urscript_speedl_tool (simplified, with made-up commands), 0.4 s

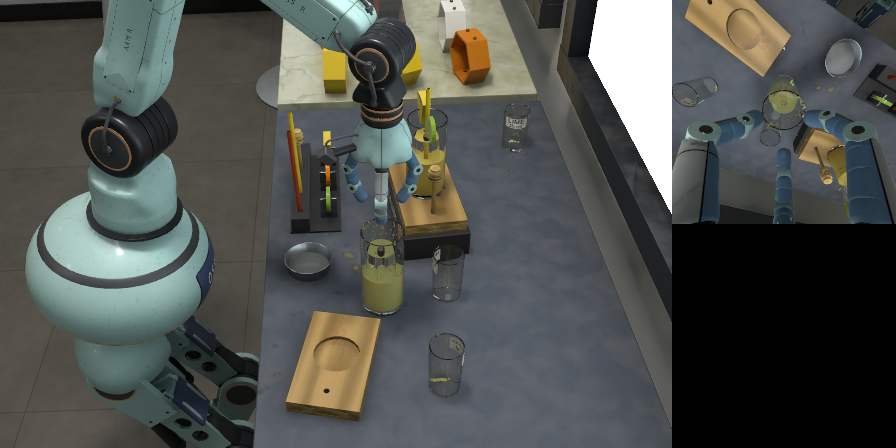R 41 781 1011, -1 100 1, 6 -1 100, 52, tips 0 -34 147, 29 17 147, -30 17 147. Base. Camera 997, -2 63 78, 100 4 0

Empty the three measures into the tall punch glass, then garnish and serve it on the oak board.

speedl(in_tool([0.013, 0.020, -0.005, 0.00, 0.00, 0.04]), a=5)
rq_move(164)
set_thumb([0.000, 0.007, 0.000])
set_index([-0.005, -0.003, 0.001])
set_middle([0.006, -0.005, 0.000])
set_base([0.000, 0.000, 0.000])
